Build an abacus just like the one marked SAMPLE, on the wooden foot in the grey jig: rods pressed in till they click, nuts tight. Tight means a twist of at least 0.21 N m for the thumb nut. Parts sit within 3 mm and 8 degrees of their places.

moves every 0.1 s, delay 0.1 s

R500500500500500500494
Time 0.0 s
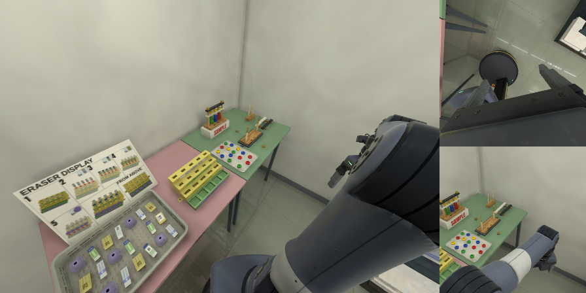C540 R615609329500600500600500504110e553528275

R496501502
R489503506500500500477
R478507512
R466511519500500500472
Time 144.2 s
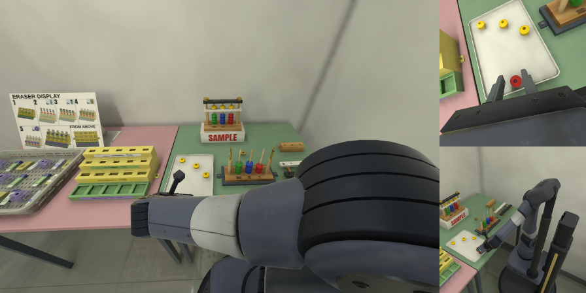C540 R467624324506576564600500490038e529530264

R501520500
R501517500
R501510500
R501504500
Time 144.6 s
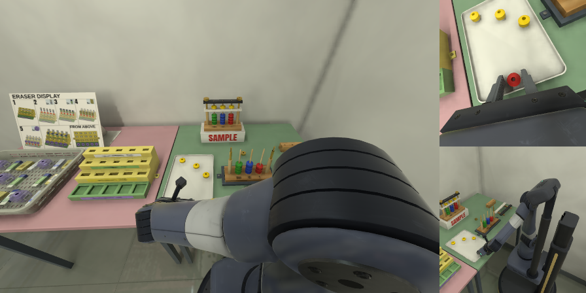C540 R467631324506576564600500490038e524530265

hold
hold
R501500500500500500487
hold
hold
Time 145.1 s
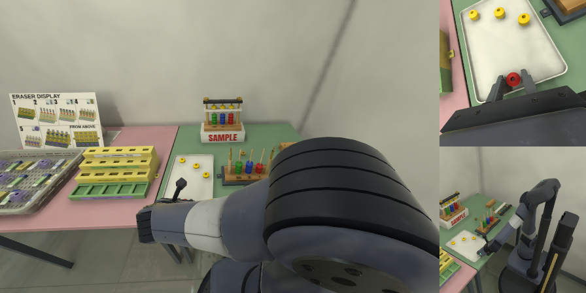C540 R467632324506576564600500490034e523531266

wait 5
R501499500
hold
hold
hold
R501492500
R503484501
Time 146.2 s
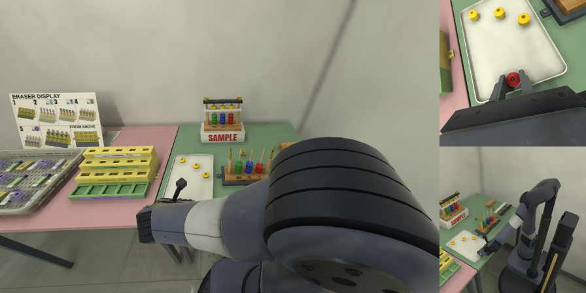C540 R467632324506576564600500490029e523531266

R512476505
R522472510
R534472515
R542475519500501500500
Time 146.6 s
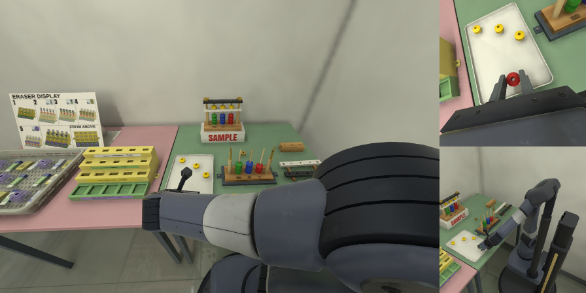C540 R473621327506577564600500491029e533529262

R545475520
R545476520
R546476521
R545476521
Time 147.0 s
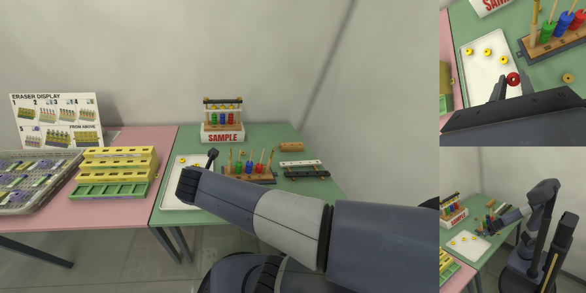C540 R493611336506577564600500490029e549530252

R544475521
R544475521
R545476521
R545477521
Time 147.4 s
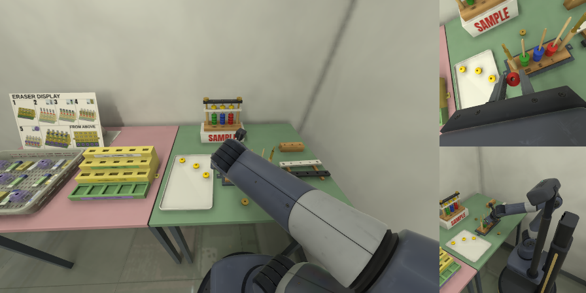C540 R510601344506577564600500490029e552533239

R547478522
R547481522501501500500
R546486522
R543492521
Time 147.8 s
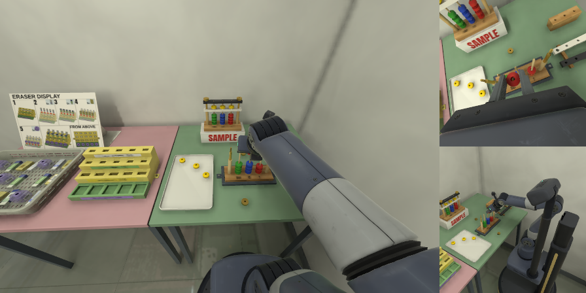C540 R532591353506577564599501490029e543534233

R534496516
R522499510
R510500505
hold
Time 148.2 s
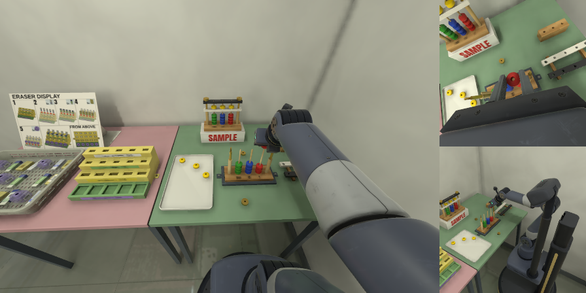C540 R545590359506576564599501489029e537532238

hold
hold
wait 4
R500506501
R499511501
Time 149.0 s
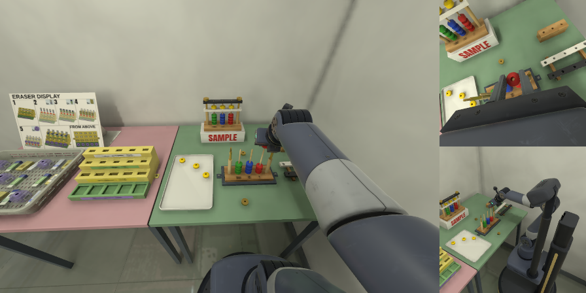C540 R545590359507576564599500489029e537532238

R500514501
R501516500
R501523500
R500531500
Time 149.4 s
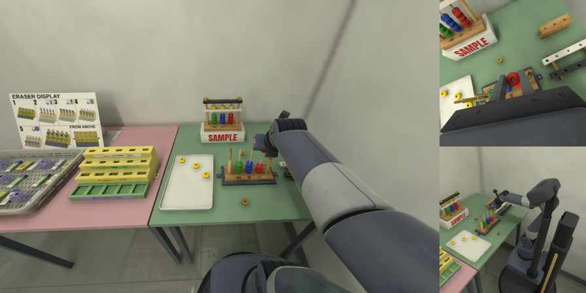C540 R544597360507576564599500489029e537532240

R500536500
R500536499
R501528499
R501517500500500500510
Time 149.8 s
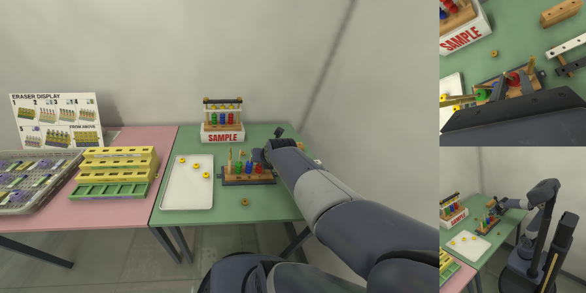C540 R544611360507576564599500489029e537531245

R500508500500500500506
R500503500
hold
hold
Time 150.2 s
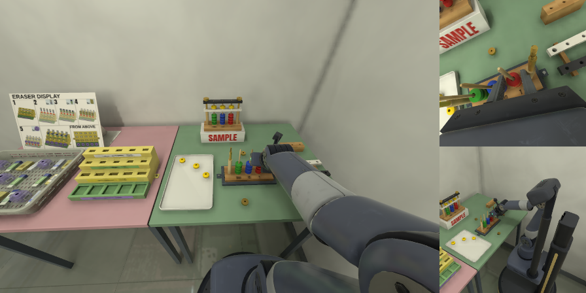C540 R544615360507576564599500489035e537530248

hold
R500498493
R500496486
R502494480499499500500
R505494478498497499500
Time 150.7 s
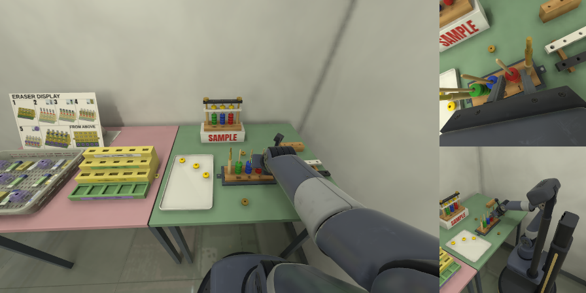C540 R544614356507576564599500490035e537531244

R509497484497492497500
R513500493496487496500
R517501499495485495500
R519502501494484494500
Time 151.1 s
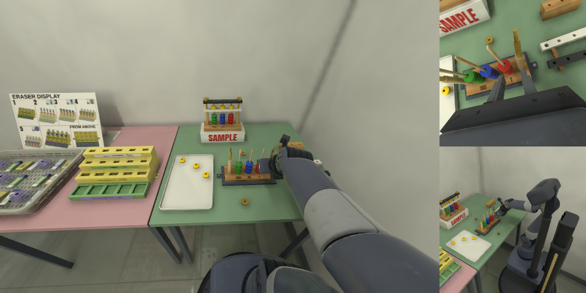C540 R549613350501579561600496504035e534532238

R520503503494483494500
R520503505494483494503
R521503505495483494500
R521503505495483494500
